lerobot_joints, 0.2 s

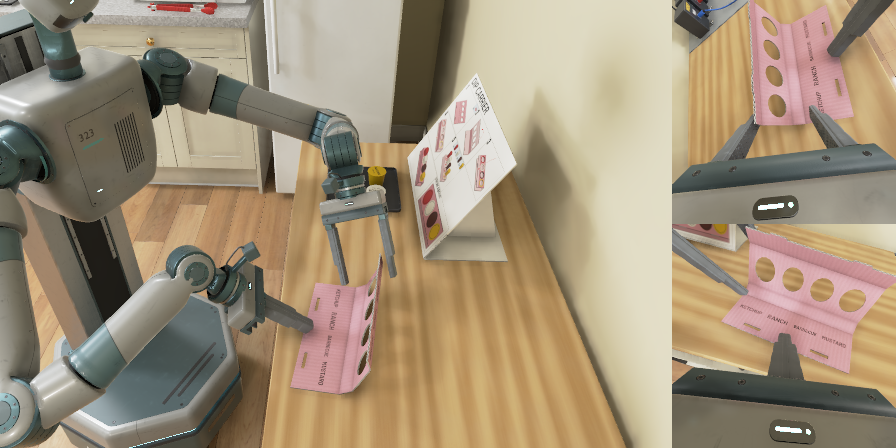R joints 52 38 -53 124 -138 74 35, 647 -91 20, 61 42 -67, 56 -83 0, 0. L joints 65 30 -56 104 -121 79 -14, 712 57 56, 46 -41 -78, -88 -31 -36, 93. Torso joints 577. Base. Camera 990 -669 834, -34 69 -64, 89 45 2
{"right_j1.pos": 51.7, "right_j2.pos": 38.5, "right_j3.pos": -53.4, "right_j4.pos": 123.9, "right_j5.pos": -138.2, "right_j6.pos": 74.3, "right_j7.pos": 35.1, "right_grip.pos": 0, "left_j1.pos": 65.3, "left_j2.pos": 29.8, "left_j3.pos": -55.9, "left_j4.pos": 104.5, "left_j5.pos": -121.4, "left_j6.pos": 78.9, "left_j7.pos": -14.1, "left_grip.pos": 72, "t1.pos": 577.2, "forward.pos": 0.0, "left.pos": 0.0, "turn_left.pos": 0.0}

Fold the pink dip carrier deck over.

{"right_j1.pos": 51.6, "right_j2.pos": 38.2, "right_j3.pos": -53.9, "right_j4.pos": 123.1, "right_j5.pos": -137.9, "right_j6.pos": 74.5, "right_j7.pos": 34.8, "right_grip.pos": 0, "left_j1.pos": 65.4, "left_j2.pos": 29.8, "left_j3.pos": -55.9, "left_j4.pos": 104.2, "left_j5.pos": -121.3, "left_j6.pos": 79.0, "left_j7.pos": -14.2, "left_grip.pos": 72, "t1.pos": 576.5, "forward.pos": 0.0, "left.pos": 0.0, "turn_left.pos": 0.0}
